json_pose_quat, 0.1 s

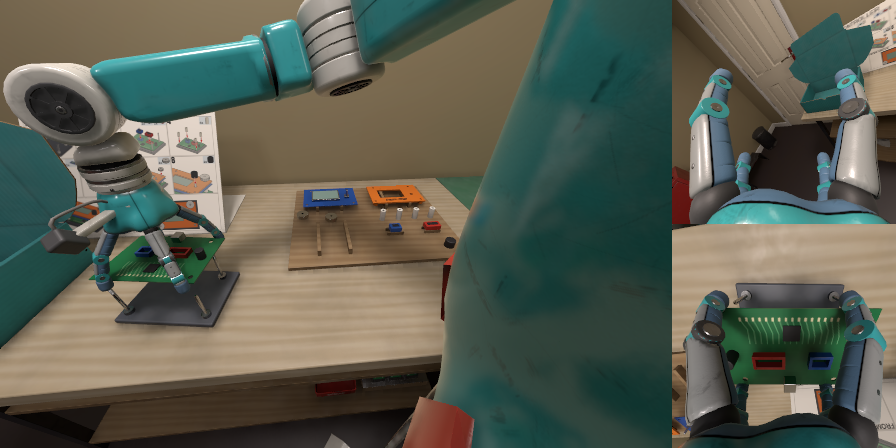R 484 -127 94, 1 1 -100, 98 -21 0, 126, tips 0 -76 121, 76 0 121, 0 76 121, -76 0 121. L 344 407 368, 95 -30 -7, -29 -94 17, 126, tips 0 73 123, 73 0 123, 0 -73 123, -73 0 123. Base. Head -55 36. Camera 127 -71 343, 46 -66 -59, -82 -57 0
{"right": {"position": [0.484, -0.127, 0.094], "rotation": [0.000, -0.776, -0.630, -0.004], "gripper": 0.126, "thumb": [0.000, -0.076, 0.121], "index": [0.076, 0.000, 0.121], "middle": [0.000, 0.076, 0.121], "ring": [-0.076, 0.000, 0.121]}, "left": {"position": [0.344, 0.407, 0.368], "rotation": [0.164, 0.730, -0.050, 0.662], "gripper": 0.126, "thumb": [0.000, 0.073, 0.123], "index": [0.073, 0.000, 0.123], "middle": [0.000, -0.073, 0.123], "ring": [-0.073, 0.000, 0.123]}, "base": [0.000, 0.000, 0.000], "head": [-0.959, 0.631]}

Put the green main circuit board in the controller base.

{"right": {"position": [0.486, -0.125, 0.083], "rotation": [0.001, -0.777, -0.630, -0.002], "gripper": 0.123, "thumb": [0.000, -0.066, 0.125], "index": [0.060, -0.003, 0.126], "middle": [0.001, 0.060, 0.126], "ring": [-0.061, -0.003, 0.126]}, "left": {"position": [0.344, 0.406, 0.368]}}
